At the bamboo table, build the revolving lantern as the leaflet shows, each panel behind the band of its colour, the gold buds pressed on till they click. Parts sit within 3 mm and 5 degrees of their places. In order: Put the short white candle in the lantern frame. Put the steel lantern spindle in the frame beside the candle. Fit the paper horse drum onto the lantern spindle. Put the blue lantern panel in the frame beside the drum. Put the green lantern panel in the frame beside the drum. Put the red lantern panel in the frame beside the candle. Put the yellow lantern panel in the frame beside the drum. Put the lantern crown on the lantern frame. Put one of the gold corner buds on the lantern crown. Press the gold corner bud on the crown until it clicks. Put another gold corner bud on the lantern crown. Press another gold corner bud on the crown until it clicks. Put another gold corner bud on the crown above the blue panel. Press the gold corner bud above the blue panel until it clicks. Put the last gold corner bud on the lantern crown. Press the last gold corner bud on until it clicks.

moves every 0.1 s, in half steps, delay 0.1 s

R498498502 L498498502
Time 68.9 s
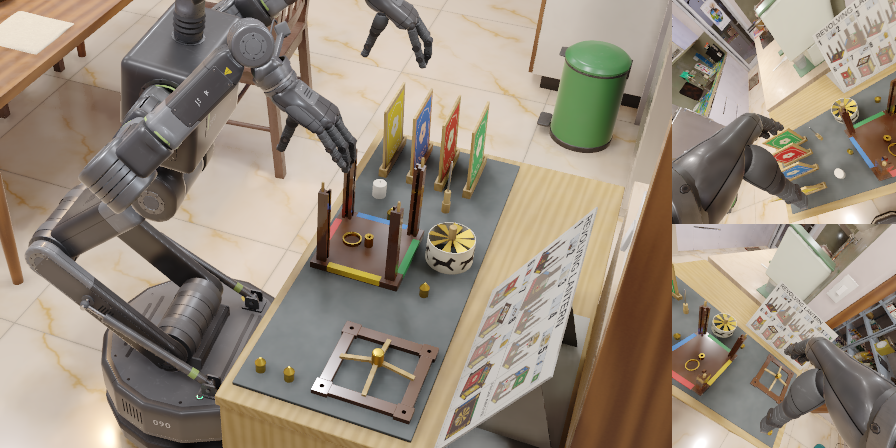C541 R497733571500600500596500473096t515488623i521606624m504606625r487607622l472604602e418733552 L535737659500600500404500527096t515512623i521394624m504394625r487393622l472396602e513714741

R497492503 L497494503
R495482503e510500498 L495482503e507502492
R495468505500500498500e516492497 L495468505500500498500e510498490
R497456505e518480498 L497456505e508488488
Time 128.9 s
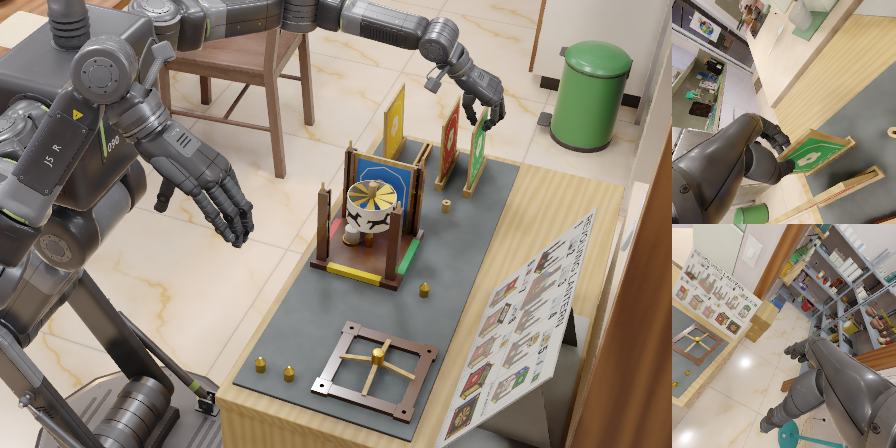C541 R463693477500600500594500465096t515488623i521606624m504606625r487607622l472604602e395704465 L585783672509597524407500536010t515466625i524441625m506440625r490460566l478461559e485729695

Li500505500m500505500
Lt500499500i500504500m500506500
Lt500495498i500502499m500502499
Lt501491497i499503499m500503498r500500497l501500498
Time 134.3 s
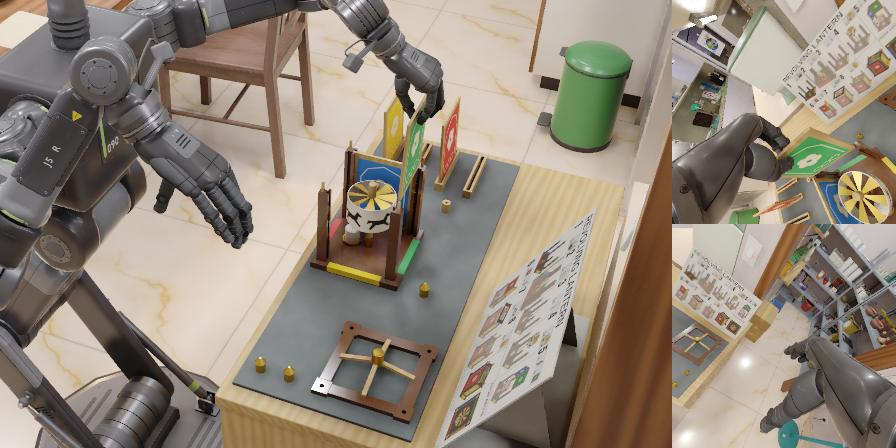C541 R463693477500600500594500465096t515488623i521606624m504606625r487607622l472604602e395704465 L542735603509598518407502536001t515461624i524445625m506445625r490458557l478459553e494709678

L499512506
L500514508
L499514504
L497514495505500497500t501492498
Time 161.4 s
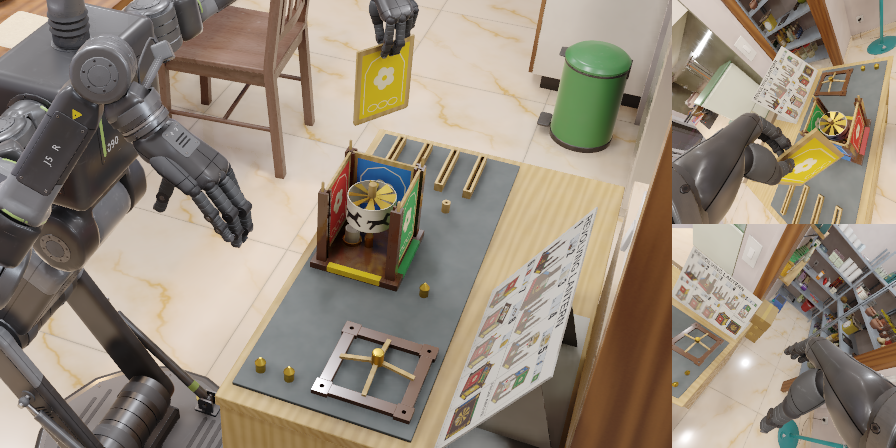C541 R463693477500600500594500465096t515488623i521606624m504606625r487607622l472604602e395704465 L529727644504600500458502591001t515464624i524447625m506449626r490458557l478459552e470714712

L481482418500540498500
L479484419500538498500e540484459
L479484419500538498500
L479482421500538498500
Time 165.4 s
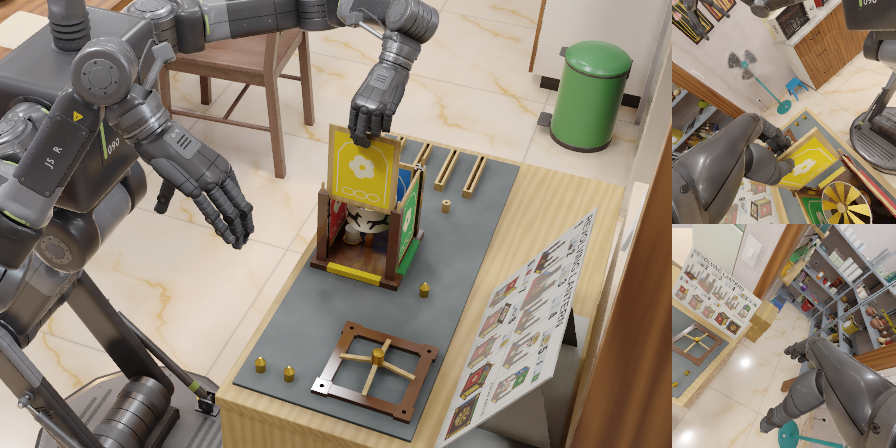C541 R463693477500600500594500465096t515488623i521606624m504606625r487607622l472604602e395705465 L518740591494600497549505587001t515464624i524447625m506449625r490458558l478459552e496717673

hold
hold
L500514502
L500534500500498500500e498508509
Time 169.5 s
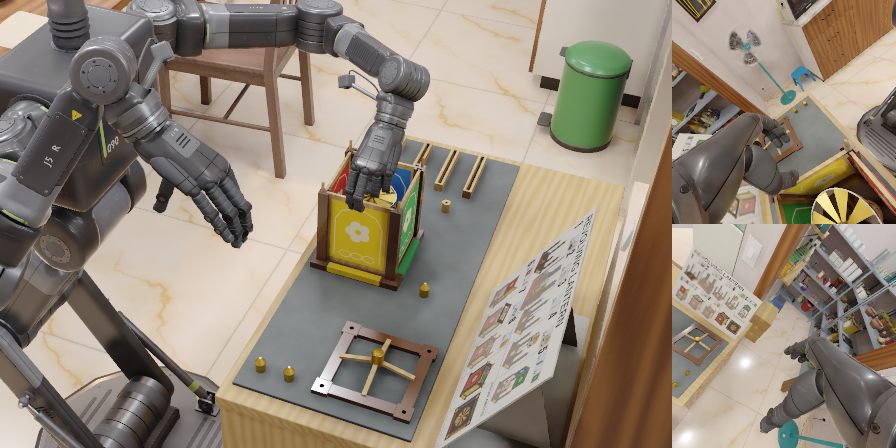C541 R463693477500600500594500465096t515488623i521606624m504606625r487607622l472604602e395704465 L520769579496600498534504594044t515482624i524423625m506424625r490459566l479461560e497729668

L511554408502464498500
L511556410502464498500
L509558408502464498500
L509556408499464496500
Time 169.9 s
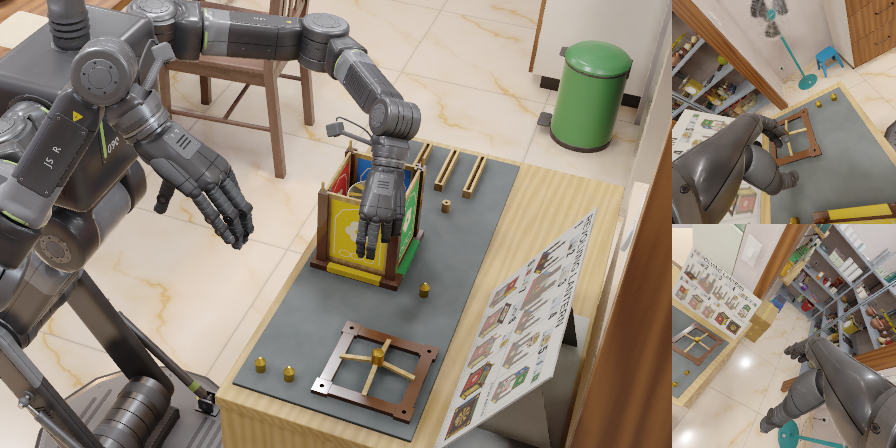C541 R463693477500600500594500465096t515488623i521606624m504606625r487607622l472604602e395704465 L522780560497600499509501600044t515482624i524423625m506424625r490459566l479461560e499732653

L511556408501464496500e497510419
L511558410501464496500e493508411
L510556414501466496500
L510556420499468496500
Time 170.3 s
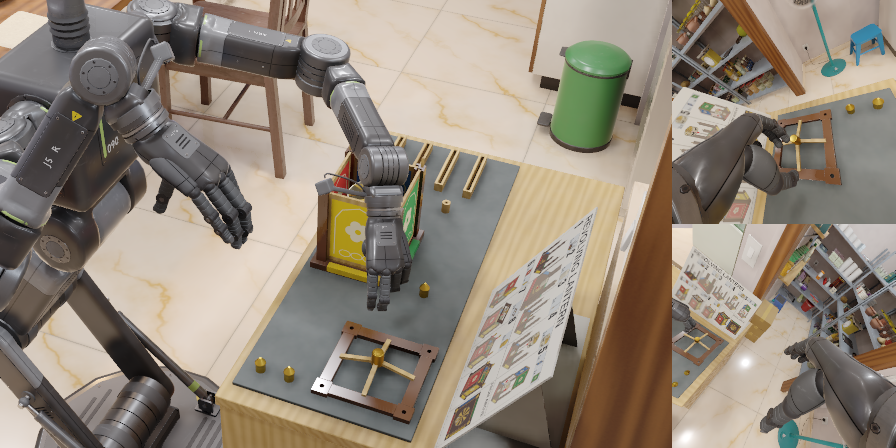C541 R463693477500600500594500465096t515488623i521606624m504606625r487607622l472604602e395704465 L525792540498600500483500599044t515482624i524423625m506424625r490459566l479461560e498735635

L508550439499474496500
L503542465500484498500
L501526487500492498500
L500512498
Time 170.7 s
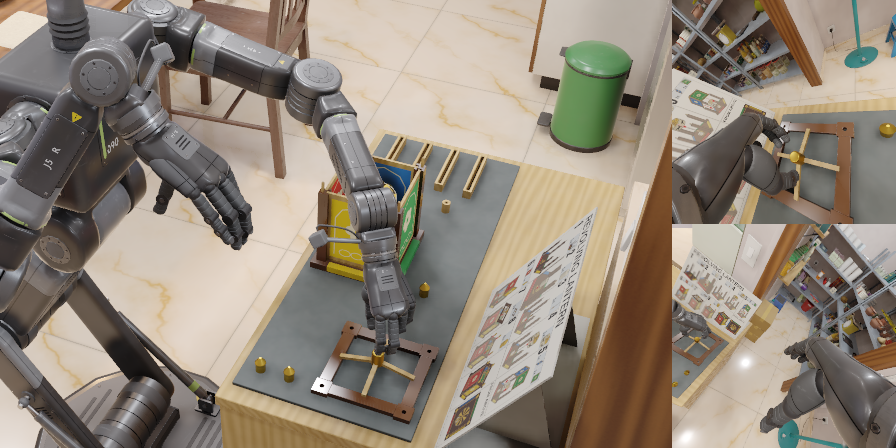C541 R463693476500600500594500465096t515488623i521606624m504606625r487607622l472604602e395704465 L526802528499600500468500595044t515482624i524423625m506424625r490459566l479461560e494739624

L500504502
hold
hold
hold
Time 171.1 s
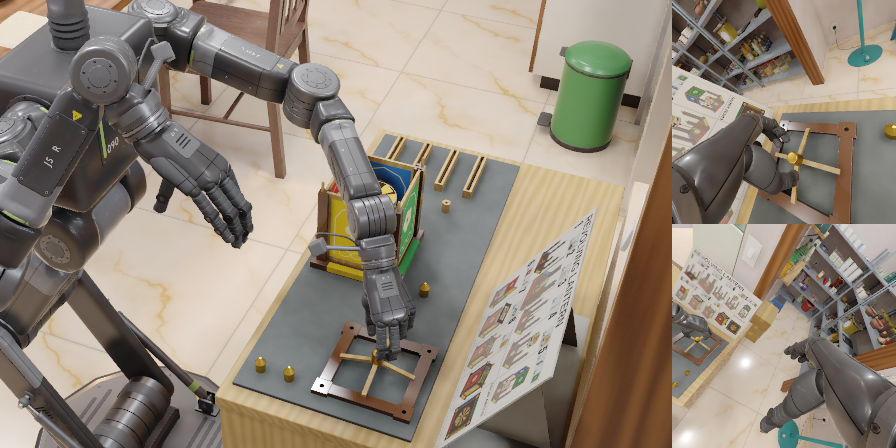C541 R463693477500600500594500465096t515488623i521606624m504606625r487607622l472604602e395704465 L526803528500600500467500594044t515482624i524423625m506424625r490459566l479461560e494739624

L500510500t500494500i500505500m500505500
L502524500
L500530502i500505500m500505500
L501526504t500496500i500505500m500505500
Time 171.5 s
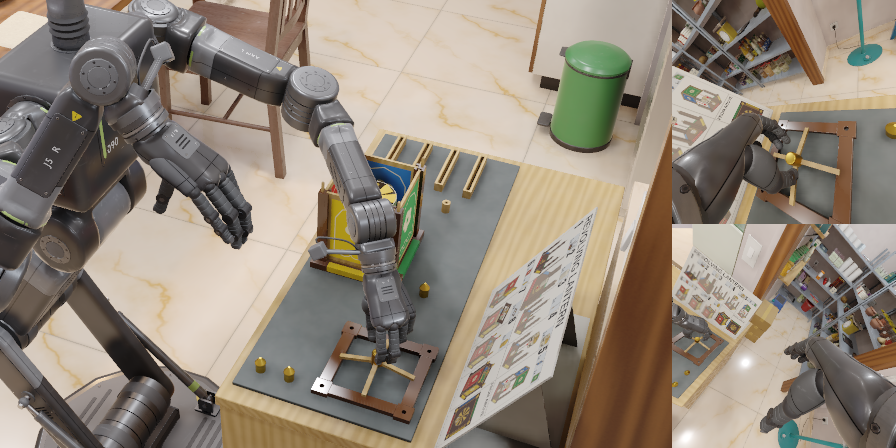C541 R463693477500600500594500465096t515488623i521606624m504606625r487607622l472604602e395704465 L527807528500600500467500595035t515477624i524428625m506428625r490459566l479461560e493742622

L501516504t501493499m500504499r500500499l500500499
L498504502t500499500i500502500m500502500r500501500l501500500
Lt500495499i500503499m500504499
Lt501486496i499508498m500508498r500500498l500500498
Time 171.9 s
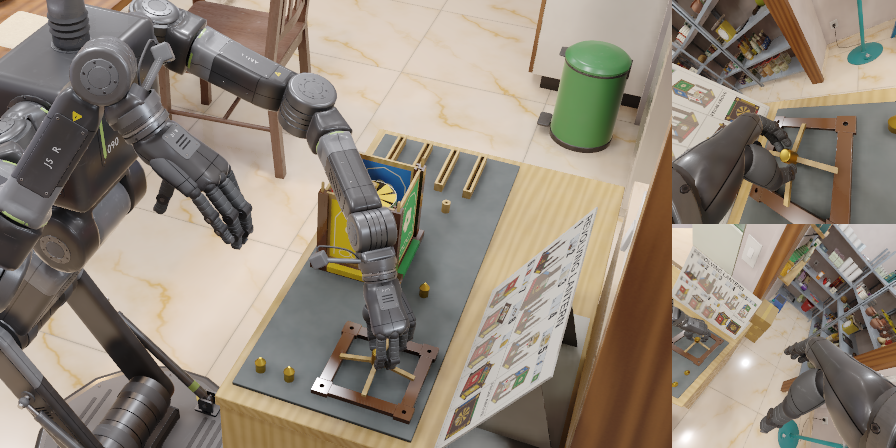C541 R463693477500600500594500465096t515488623i521606624m504606625r487607622l472604602e395704465 L527810528500600500467500594026t515473624i524432625m506432625r490460566l479461559e492743622

Lt500500501i500502500m500502500r500499500l499500500
Lt500505501i500502501m500503501l500500501
Lt500503501i500498501m500499501r500500501l500500501
Lt500496499i500501500m500502499r500500498l501500498
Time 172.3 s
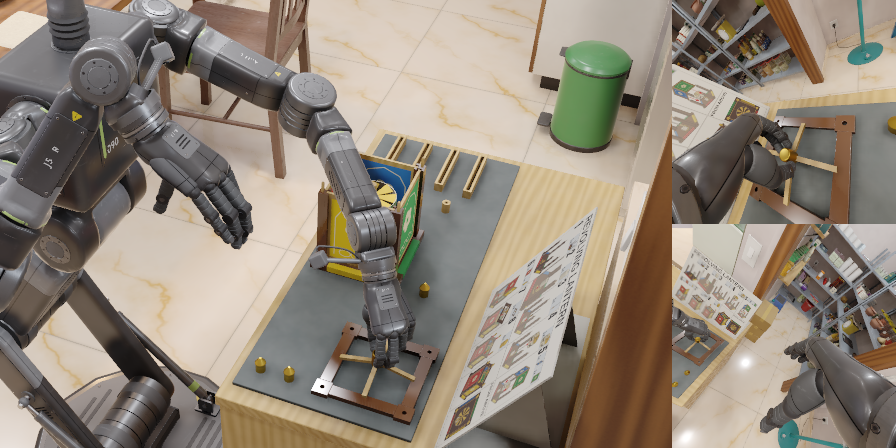C541 R463693477500600500594500465096t515488623i521606624m504606625r487607622l472604602e395704465 L527810528500600500467500594022t515472624i524435625m506436625r490459566l478461560e492743622

Lt500494499r500500497
Lt500493499i500503499m500503499r500500497l501500497
Lt500497500r500500497l501500497
Lt500499500i500501500m500502500r500500497
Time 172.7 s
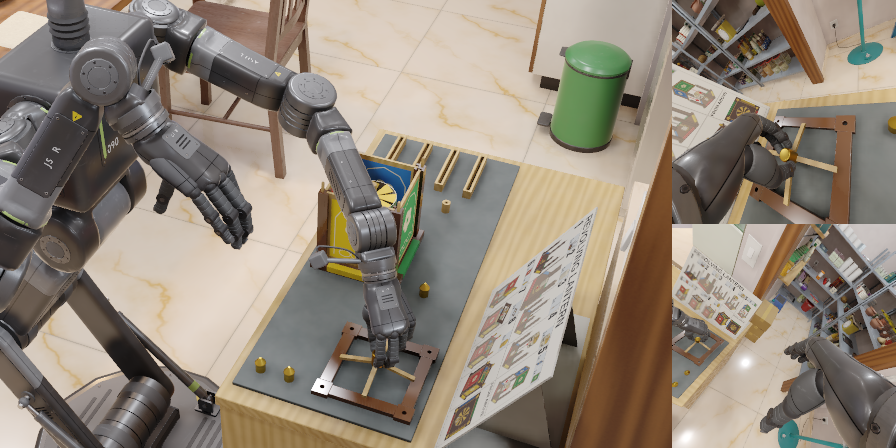C541 R463693477500600500594500465096t515488623i521606624m504606625r487607622l472604602e395704465 L527810528500600500467500594017t515468624i524436625m506437625r490460563l479461557e492743622

L498496502t500499500l500499498
L498490502t500497499i500501500m500503499r499499498
L498484502
L498480502
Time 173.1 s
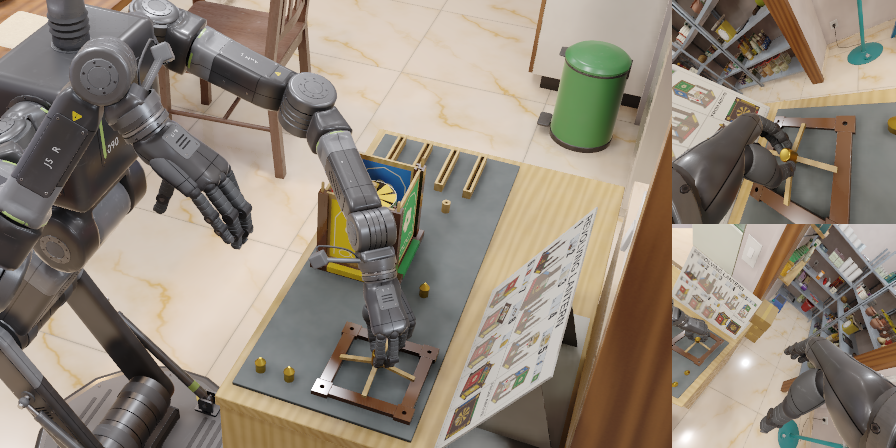C541 R463693477500600500594500465096t515488623i521606624m504606625r487607622l472604602e395704465 L527809528500600500467500595017t515468624i524436625m506437625r490459560l479460554e493742622

L498482502i499502500
hold
L499492504t500496499
Lt500495499i500503499m500503499r500499499l500499499
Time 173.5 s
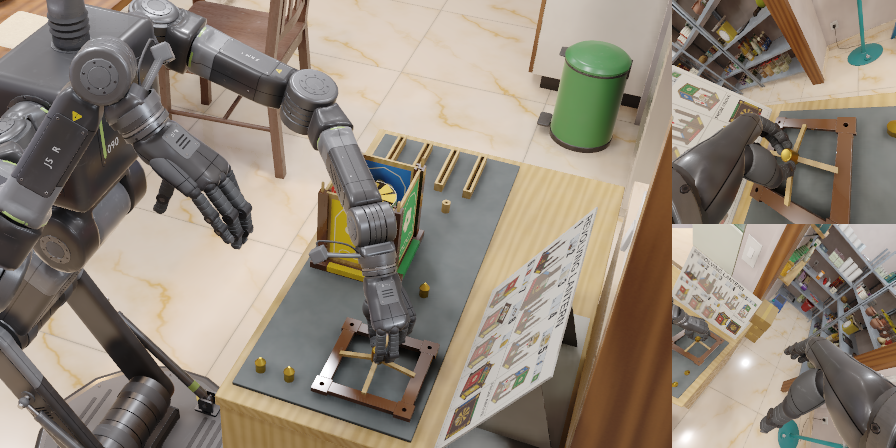C541 R463693477500600500594500465096t515488623i521606624m504606625r487607622l472604602e395704465 L527807528500600500467500594017t515468624i523436626m506438625r490459560l479460554e493741623

hold
Lt501494499r500499498
Ll500500499
hold
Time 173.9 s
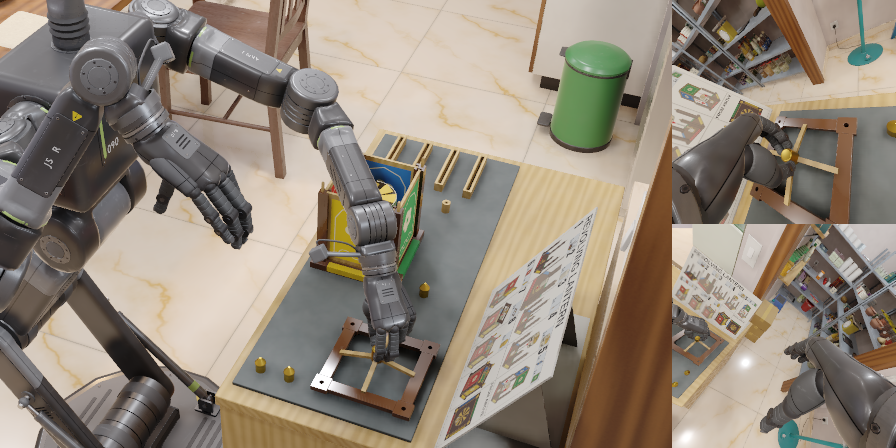C541 R463693477500600500594500465096t515488623i521606624m504606625r487607622l472604602e395704465 L527806528500600500467500594016t515468624i524437625m506438625r490458558l478459553e493741623

Lm500503499
hold
hold
hold
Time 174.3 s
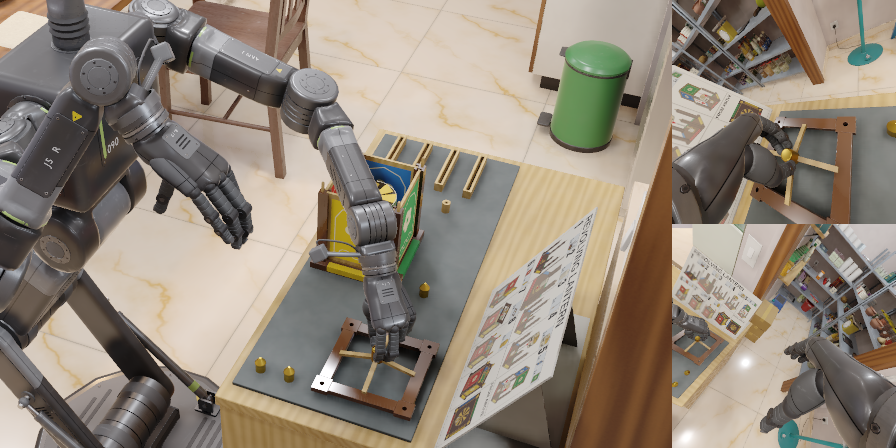C541 R463693477500600500594500465096t515488623i521606624m504606625r487607622l472604602e395704465 L527806528500600500467500594016t516468624i524436625m506438625r490458558l478459553e493741623

hold
hold
L499476504e506484499
L499454504e509470506
L500424502e512456508
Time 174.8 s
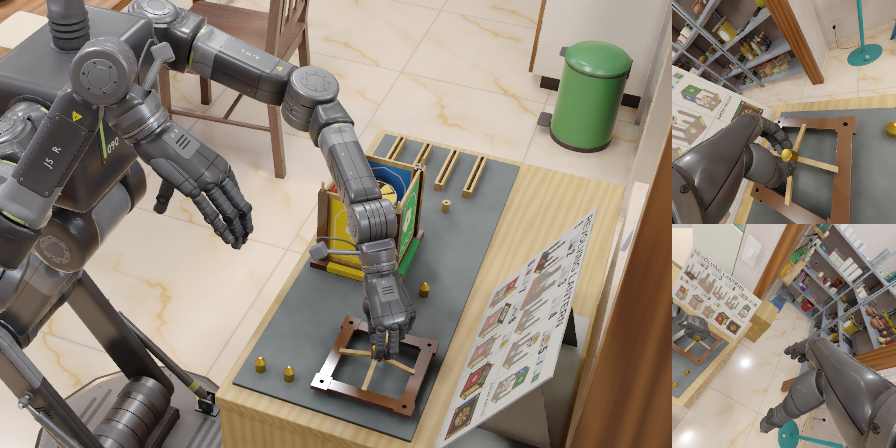C541 R463693477500600500594500465096t515488623i521606624m504606625r487607622l472604602e395704465 L527802528500600500467500594016t516468624i524436625m506438625r490458558l478459552e494738624

L498406502e512450508
L499388504e512442510
L498386509e511440512
L496384521
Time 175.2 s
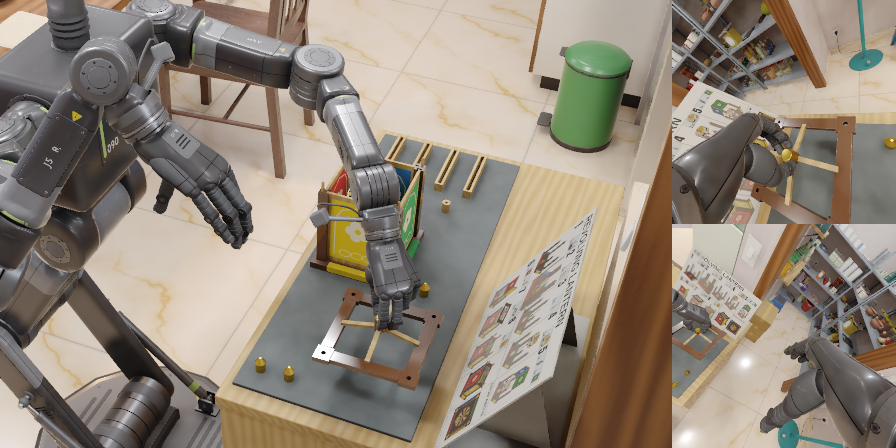C541 R463693477500600500594500465096t515488623i521606624m504606625r487607622l472604602e395704465 L527781528500600500467500594016t516468624i524436625m506438625r490458558l478459552e497727627

L498390537
L499404562
L497420580
L496440597e507470591
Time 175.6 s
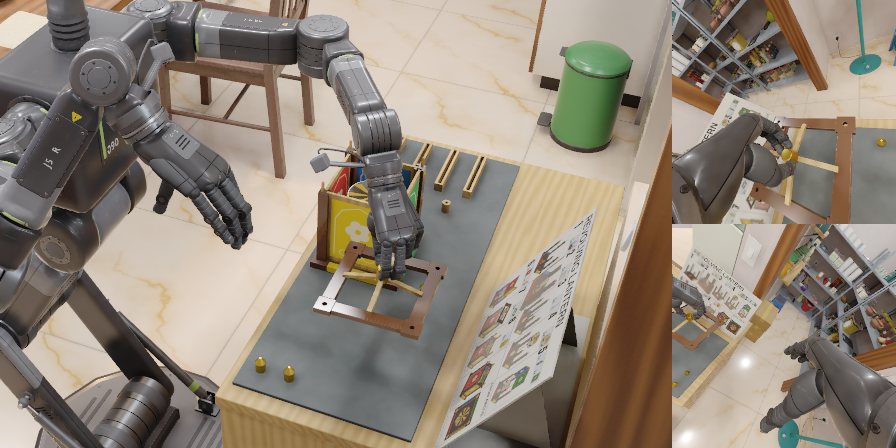C541 R463693477500600500594500465096t515488623i521606624m504606625r487607622l472604602e395704465 L527761540500600500467500594016t516468624i524436625m506438625r490458558l478459552e500717639

L496454607e502478598
L497466613e495484603
L496472615500502502500
L495474613
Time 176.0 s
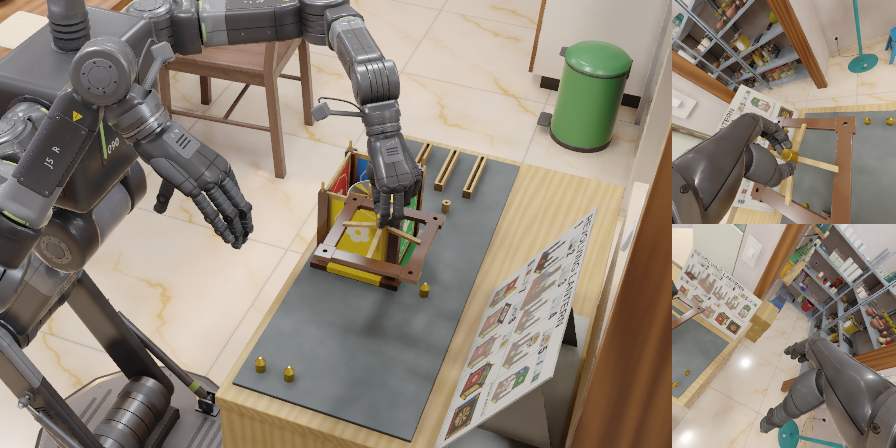C541 R463693477500600500594500465096t515488623i521606624m504606625r487607622l472604602e395705465 L526754562500600500467501595016t516468624i524436625m506438625r490458558l478459552e499713661

L496472615
L496474615500500502500
L496476615e465500593
L496480615e459498588
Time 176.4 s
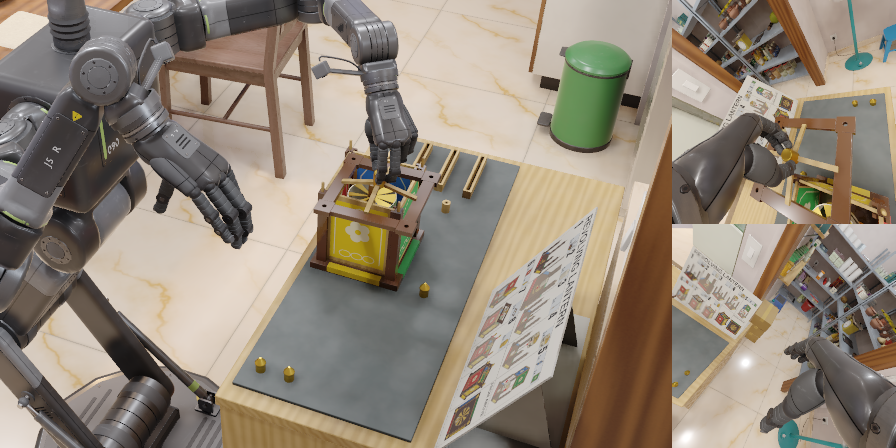C541 R463693477500600500594500465096t515488623i521606624m504606625r487607622l472604602e395704465 L526748586500600499468501595016t516468624i524436625m506438625r490458558l478459552e493714681

L497488613e455504585
L497512603e455514575
L497530584500502502500
L497540554
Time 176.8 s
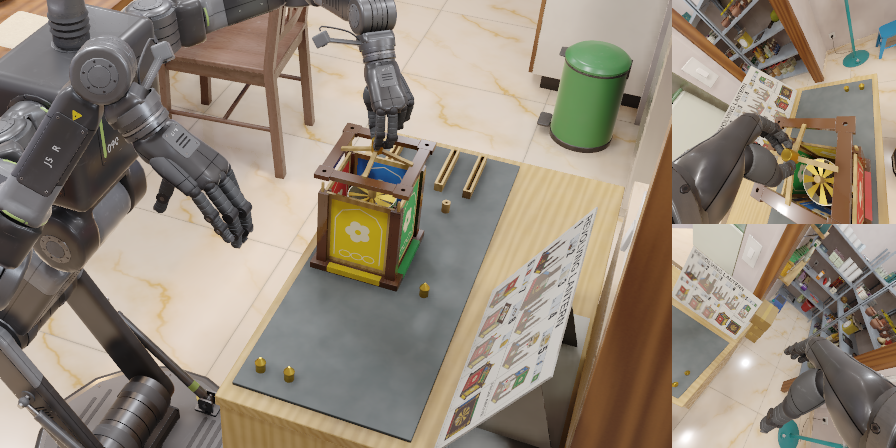C541 R463693477500600500594500465096t515488623i521606624m504606625r487607622l472604602e395705465 L525750607499600499468501595016t516468624i524436625m506438625r490458558l478459552e484716698

L499536523500500502500
L499522504t499494498
hold
L498500500
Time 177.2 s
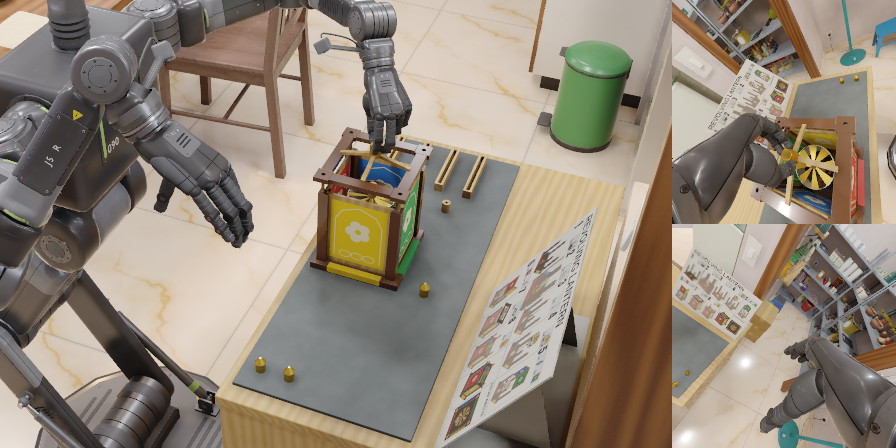C541 R463693477500600500594500465096t515488623i521606624m504606625r487607622l472604602e395704465 L525755609498600499468500595016t515468624i524436625m506438625r490458558l478459552e482718700

hold
hold
hold
L498500500498496498500
L496504499498494498500
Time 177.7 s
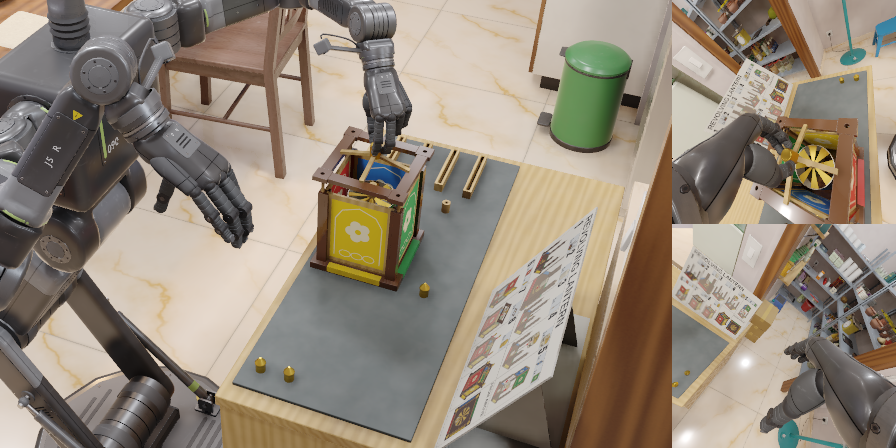C541 R463693477500600500594500465096t515488623i521606624m504606625r487607622l472604602e395704465 L525756610499600499468500595016t515468624i524436625m506438625r490458558l478459552e482718700

L496508501
L498510500500498500500
L498508500
L498502500t501494498
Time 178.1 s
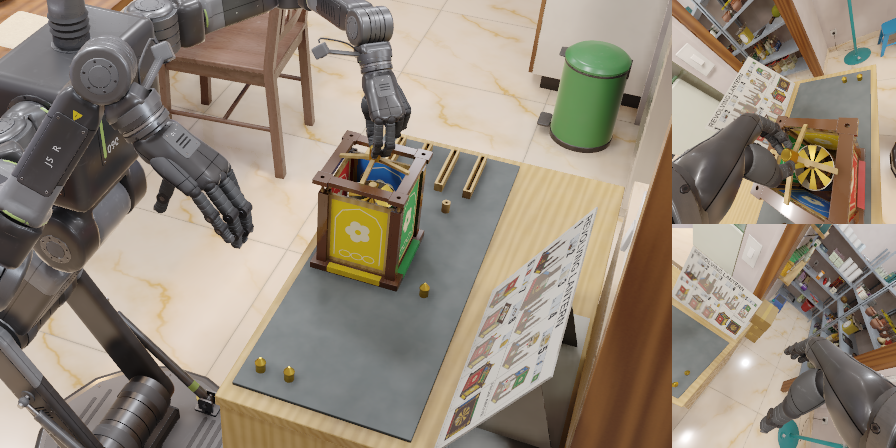C541 R463693477500600500594500465096t515488623i521606624m504606625r487607622l472604602e395704465 L525758609499600499465501594016t515468624i524436625m506438625r490458558l478459552e482719701

hold
hold
hold
hold
hold
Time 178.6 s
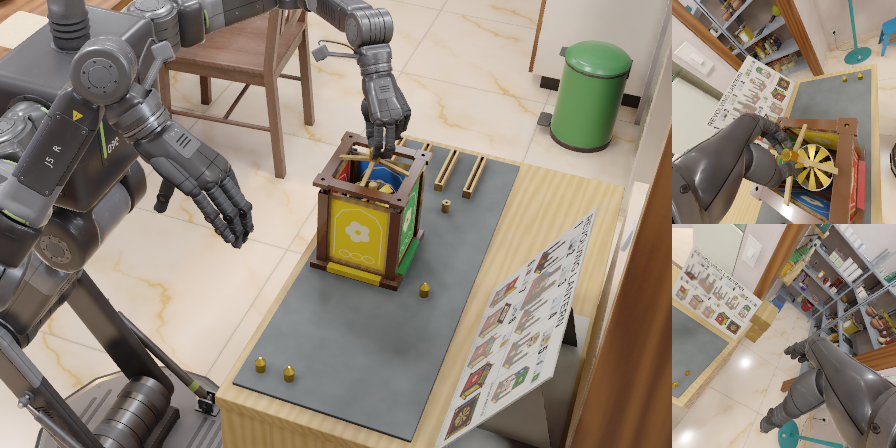C541 R463693477500600500594500465096t515488623i521606624m504606625r487607622l472604602e395704465 L525758609499600499465501594015t515468623i524436625m506438625r490458558l478459552e482719701

hold
L498486498
L498478498
L498482500
L498492502
hold
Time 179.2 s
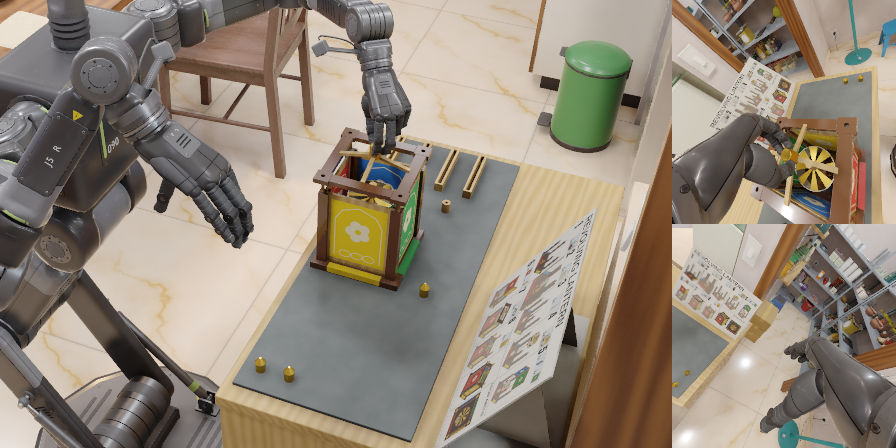C541 R463693477500600500594500465096t515488623i521606624m504606625r487607622l472604602e395704465 L525755609499600499465501594015t515468623i524436625m506438625r490458558l478459552e482718700

hold
hold
L498500500498502498500
L496504501495502497500
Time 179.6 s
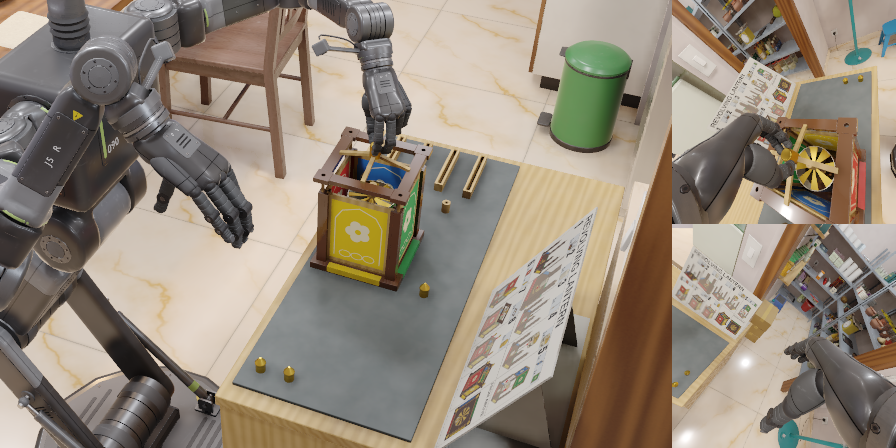C541 R463693477500600500594500465096t515488623i521606624m504606625r487607622l472604602e395704465 L525755609499600498466502594015t515468623i524436625m506438625r490458558l478459552e482718700

L497510503
L498512502
L498508500
L498502500
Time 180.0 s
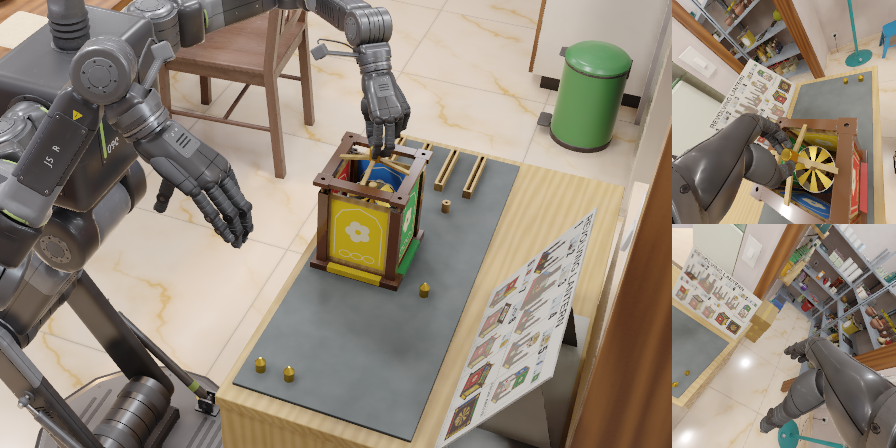C541 R463693477500600500594500465096t515488623i521606624m504606625r487607622l472604602e395704465 L525758609500600496466503594015t515468623i524436625m506438625r490458558l478459552e481720701

hold
hold
L498506502
L498516502t502494499i499503499
L498520500
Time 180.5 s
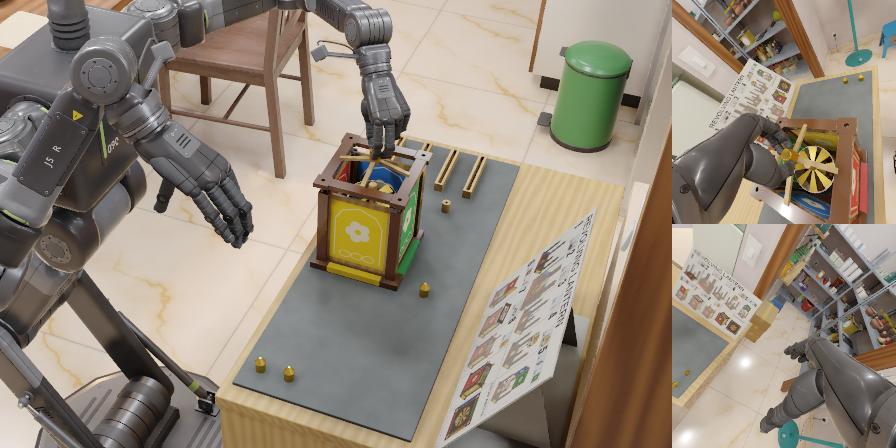C541 R463693477500600500594500465096t515488623i521606624m504606625r487607622l472604602e395704465 L525759609500600497466503594015t515468623i524436625m506438625r490458558l478459552e481720701

L498516500498502500500
hold
L498502502500500500500
L498498500
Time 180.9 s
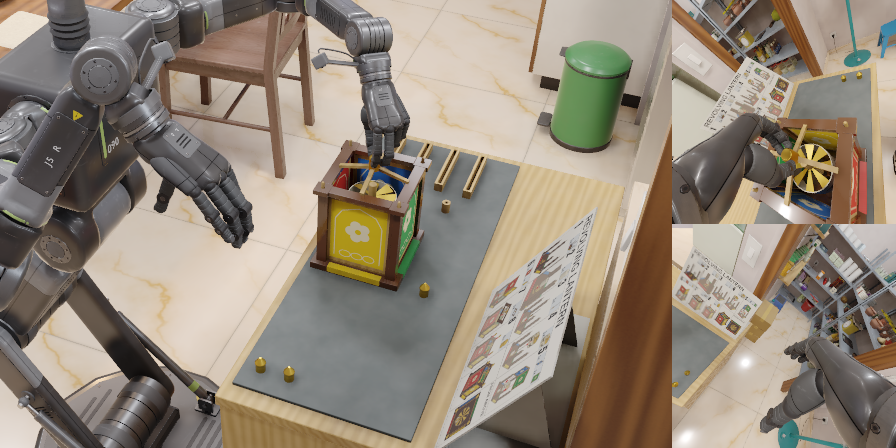C541 R463693477500600500594500465096t515488623i521606624m504606625r487607622l472604602e395704465 L525763609500600496467504594016t516468624i523436625m506438625r490458558l478459552e481721702

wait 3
L498498500t500497499i500502500m500502500
L498500500t500499500i500500501m500501500
L498498500t500501500i500499500m500499500
Lt500502500i500498500m500498500
Lt500502500i500497499m500497500
Lt500503500i500497500m500497500
Lt500507500i500494500m500493500r500501502l500501502
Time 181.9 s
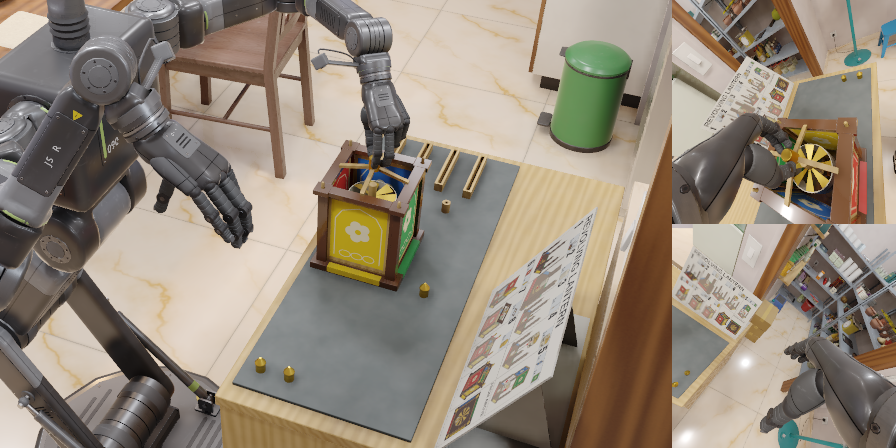C541 R463693477500600500594500465096t515488623i521606624m504606625r487607622l472604602e395704465 L525763609500600496466504594021t516470624i524434625m506435625r490458558l478459552e481721702

Li500496500r500503503l501501504
Lr500501506l500501503
L498494502t500502500l500500503
L499480504498498500500t500504500i500497500m500496500l500500502
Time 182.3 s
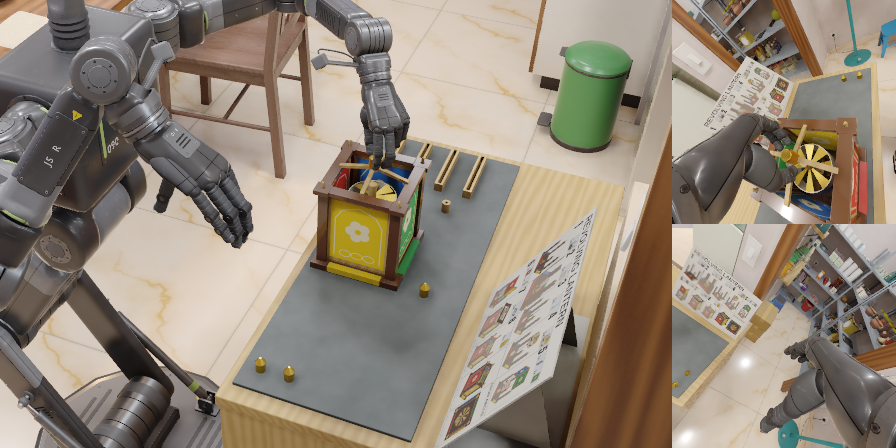C541 R463693477500600500594500465096t515488623i521606624m504606625r487607622l472604602e395704465 L525763609500600496466504594032t515476624i524429625m506429625r490460562l478460556e481721702

L502464510497492503500r500500502
L507460523493482508500i500497500r500500502l501500502
L513466534490474512500e482488520
L517482539489470515500e477490525
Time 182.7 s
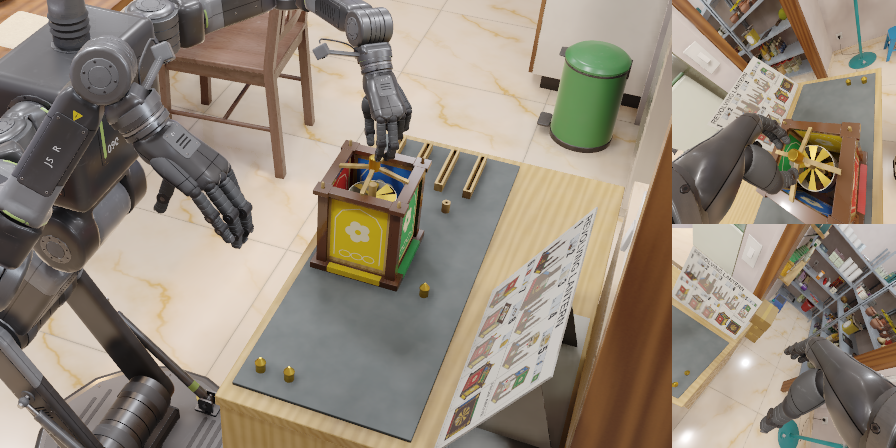C541 R463693477500600500594500465096t515488623i521606624m504606625r487607622l472604602e395704465 L526756612497600493458505591039t515480624i524426625m506425625r490460565l478460558e478719704

L519496543489468515500l500501501
L519506543489466515500
L517510541489466515500
L517514541489466515500
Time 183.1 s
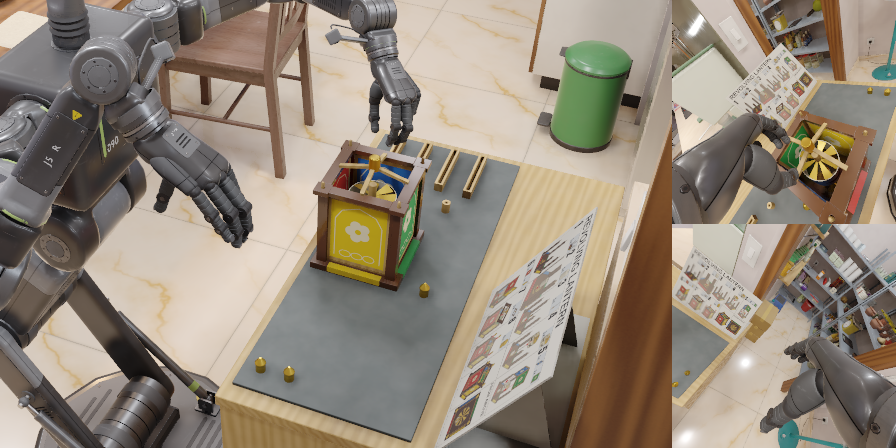C541 R463693477500600500594500465096t515488623i521606624m504606625r487607622l472604602e395704465 L530756620489598483437507578040t515480624i524426625m506425625r490459566l478461560e473720710

L517514543489466515500
L517518543487466515500
L517522541487466515500
L517534541489468515500
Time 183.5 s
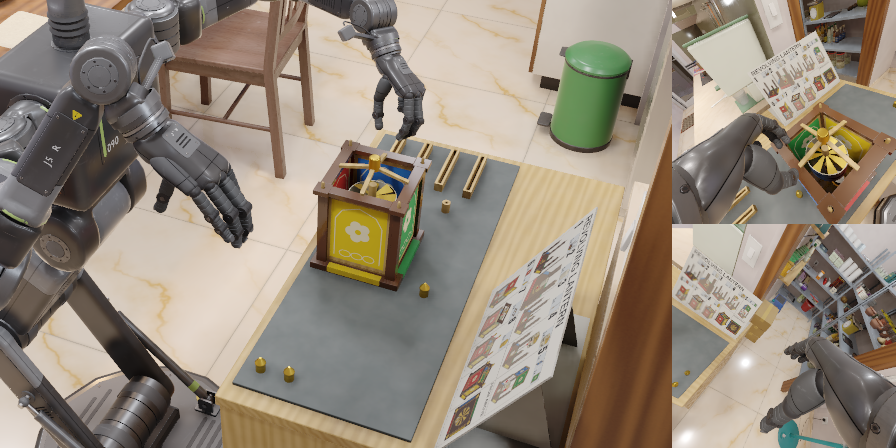C541 R463693477500600500594500465096t515488623i521606624m504606625r487607622l472604602e395704465 L534759628484594470419505559040t515480624i524426625m506425625r490459566l478461560e468721714

L516548537490470512500
L512566528492476510500
L506582519495484507500
L502592510
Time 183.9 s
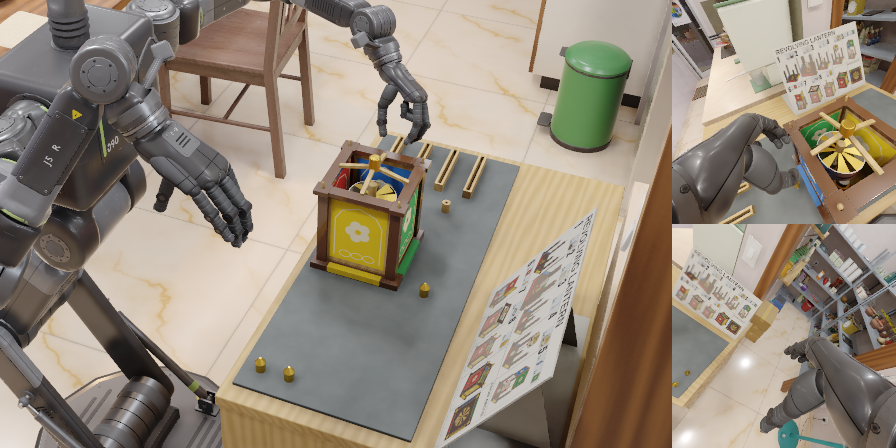C541 R463693477500600500594500465096t515488623i521606624m504606625r487607622l472604602e395704465 L537771635482590461409500542040t515480624i524426625m506425625r490459566l478461560e465723716

L500592502
L500590500
L498588498e514514489
L498588500
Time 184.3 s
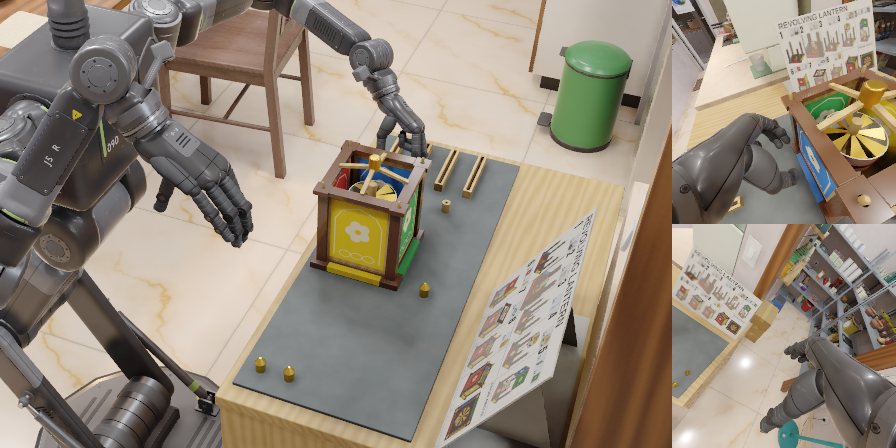C541 R463693477500600500594500465096t515488623i521606624m504606625r487607622l472604602e395704465 L538791636482590460409500541040t515480624i524426625m506425625r490459566l478461560e467727714

L498580500
L498566500
L500544500
L500522500
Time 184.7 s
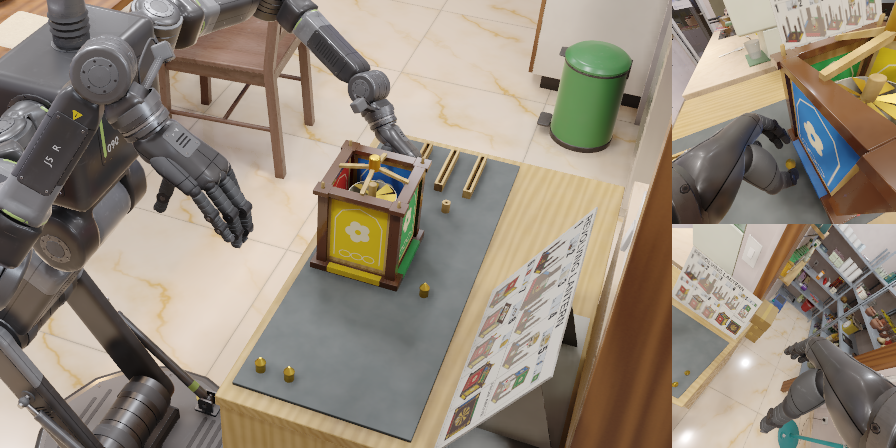C541 R463693477500600500594500465096t515488623i521606624m504606625r487607622l472604602e395704465 L537806636482590460409500541040t515480624i524426625m506425625r490459566l478461560e470732711

hold
hold
L498498500
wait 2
L500516500t500496500i500505500m500505500
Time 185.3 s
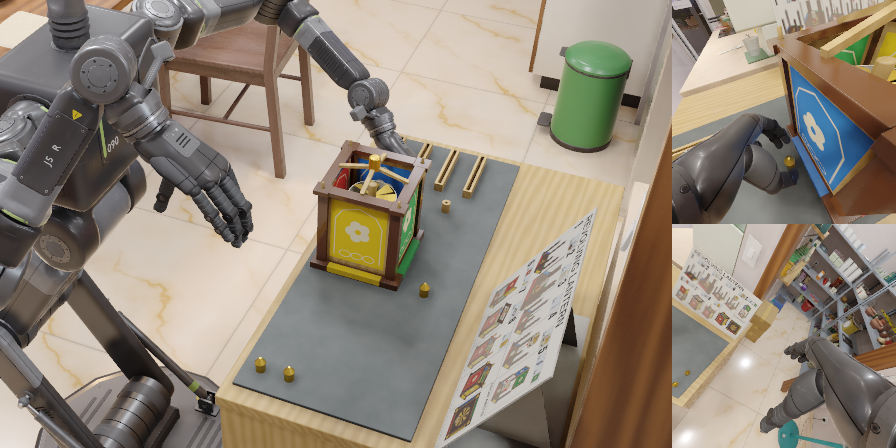C541 R463693477500600500594500465096t515488623i521606624m504606625r487607622l472604602e395704465 L538809636482590460409500541040t515480624i524426625m506425625r490459566l478461560e470732711

L502532498
L502538498t500496500i500505500m500505500
L500534500t500497500i500503500m500504500
L500522500m500502500l501500500
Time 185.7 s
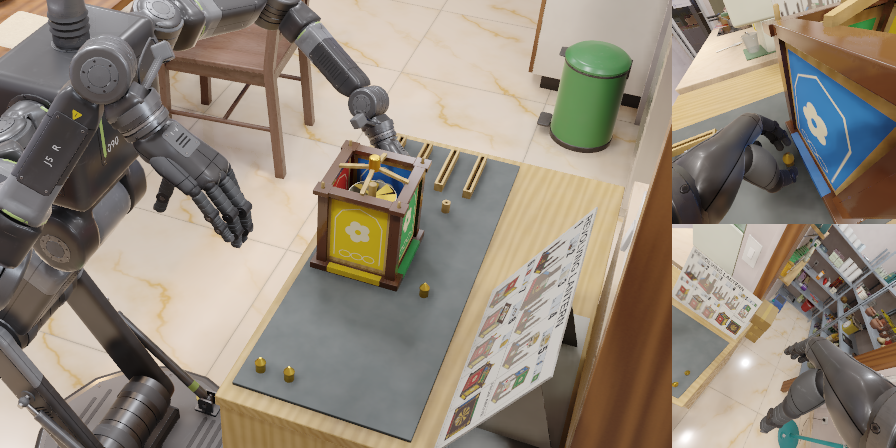C541 R463693477500600500594500465096t515488623i521606624m504606625r487607622l472604602e395704465 L538815635482590460409500541031t516476624i524431625m506431625r490459566l478461560e472736709

Lt501487497i499507499m500506498r500500498l501500498
Lt499500500i500501500m500501500r500500501l501500500
Lt500491498i499505499m500505499r500500499l500500499
Lt499505502i501497501m500498501r500500501l500500501
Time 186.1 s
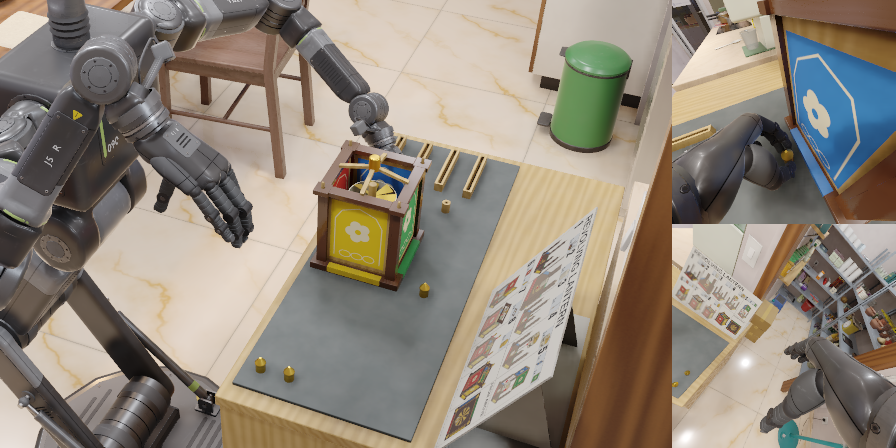C541 R463693477500600500594500465096t515488623i521606624m504606625r487607622l472604602e395704465 L538817635482590460409500541020t516470623i523435625m506435625r490460565l479461559e472736708

Lt500502501i500501500m500501500
Lt500500502i501503501m500503501
Lt500496500i500505500
Lt500495500i500505500m500504500
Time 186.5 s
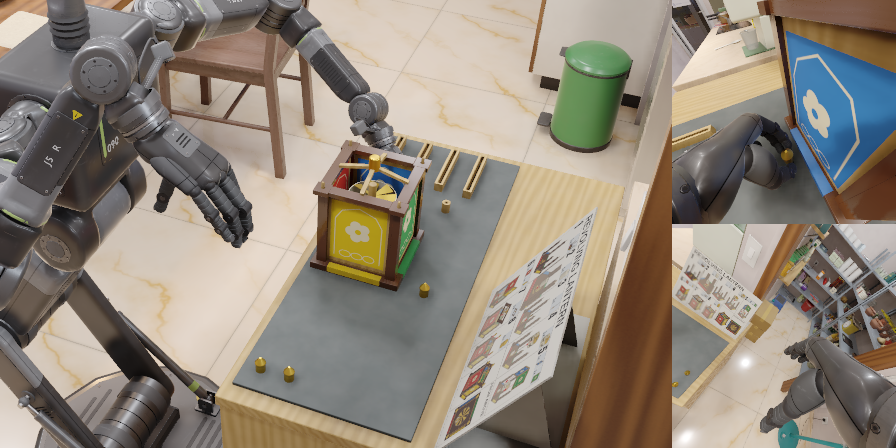C541 R463693477500600500594500465096t515488623i521606624m504606625r487607622l472604602e395704465 L538817635482590460409500541019t515471625i524437626m506437625r490460566l479461559e472736708

Lt500494500i500506500m500505500
Lt499500500i500501500m500505500
Lt500498499i500502499m500501499
L498498500t500493498i499503499m500501499r500500499l500500499
